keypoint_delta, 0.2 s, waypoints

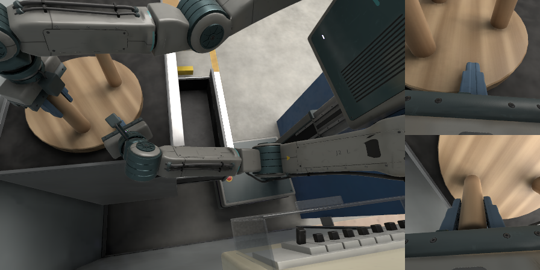R -290 451 258, 0 100 0, 26 0 97, 34. L -190 559 272, -50 52 70, 81 0 58, 0. Camera 1251, 9 91 40, 100 -10 0

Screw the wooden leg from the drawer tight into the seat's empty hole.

R498501500497499546507500454 L499503501504501501497501496
